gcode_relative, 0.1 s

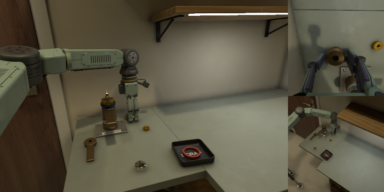R 805 -186 25, 0 0 -100, -97 -25 0, 65. Camera 86 -233 339, 95 -1 -31, -3 -100 -4

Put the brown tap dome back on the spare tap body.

G91 G1 X-0.1 Y-0.2 Z-0.6 A0.0 B0.0 C0.0 S61.4
